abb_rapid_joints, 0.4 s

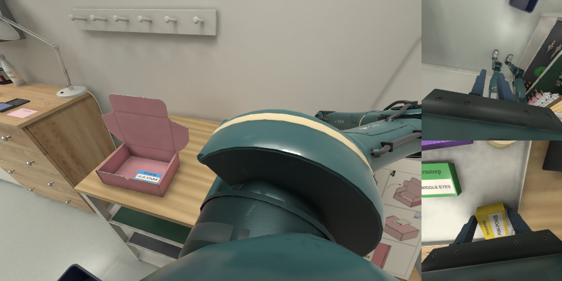R joints 91 137 -121 68 -78 70 2, -113 -684 881, -5 13 -99, -96 -28 1, 67. L joints 84 53 -85 95 97 -100 47, 438 273 1022, -24 -2 -97, 8 -100 1, 26. Torso joints 465. Base. Head -66 39. Camera 64 -78 1404, 32 -71 -63, -91 -41 0
T_ROB_R: MoveAbsJ [90.8,137.1,-121.2,67.7,-78.3,69.5,1.6], vmax, fine, tool0;
T_ROB_R: g_MoveTo 67.2;
T_ROB_L: MoveAbsJ [84.5,53.0,-85.2,95.4,97.2,-99.9,47.4], vmax, fine, tool0;
T_ROB_L: g_MoveTo 25.5;
Set_torso [464.7];
Set_base [0.0,0.0,0.0];
Set_head [-65.9,39.0];

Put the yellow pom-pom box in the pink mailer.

T_ROB_R: MoveAbsJ [90.7,137.1,-121.2,67.9,-78.2,69.5,1.7], vmax, fine, tool0;
T_ROB_R: g_MoveTo 53.2;
Set_base [0.1,0.1,0.0];
